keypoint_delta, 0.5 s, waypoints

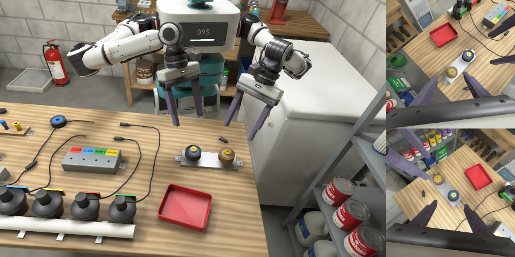R 18 490 586, 24 92 -32, -79 0 -61, 85. L 184 498 546, -28 92 -28, -76 -3 65, 81. Base. Camera 647, 5 68 73, 100 -7 0

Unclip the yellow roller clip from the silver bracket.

R500500500499500500500501500 L471538479514509508511502505 B500500500
